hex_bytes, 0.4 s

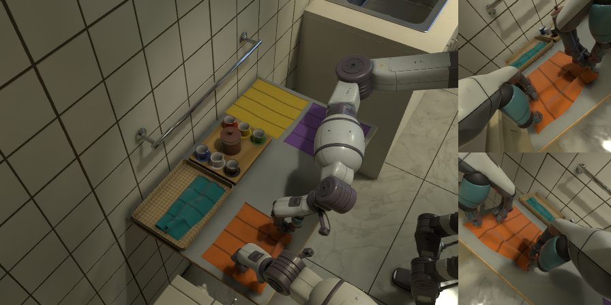R 148 1221 678, 0 100 1, -93 -1 37, 0, tips 21 51 153, 30 65 155, 6 64 154. L 44 1238 542, -1 100 1, 71 2 -70, 36, tips 21 -30 153, 30 -86 155, 5 -87 155. Base. Camera 1278, -2 78 63, 100 2 0

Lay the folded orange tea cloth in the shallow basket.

800800800800800800FED8008008008008008008008008008037FF847800800800A28800800800800800800800800800800800800
